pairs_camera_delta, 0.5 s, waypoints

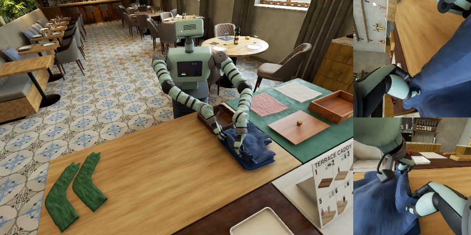R 300 117 1086, 69 59 43, -14 69 -71, 2, tips 11 35 103, 19 49 107, 4 51 105. L 369 205 967, 48 85 24, 67 -53 53, 3, tips 15 -31 105, 18 -46 106, 8 -47 105. Base. Camera 853, -6 -78 -62

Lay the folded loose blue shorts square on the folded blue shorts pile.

R: position x=-5 y=+0 z=-3 rotation rx=+0.0 ry=-0.1 rz=+0.0 grip=+2 thumb thumb_x=+2 thumb_y=-6 thumb_z=+1 index index_x=-1 index_y=+0 index_z=-1 middle middle_x=+0 middle_y=-2 middle_z=+0 | L: position x=-4 y=+1 z=-2 rotation rx=+0.5 ry=+0.1 rz=-0.2 grip=-1 thumb thumb_x=-3 thumb_y=+0 thumb_z=+0 index index_x=-1 index_y=-2 index_z=-1 middle middle_x=-5 middle_y=-1 middle_z=+0 | base forward=+0 left=+0 turn_left=+0.0
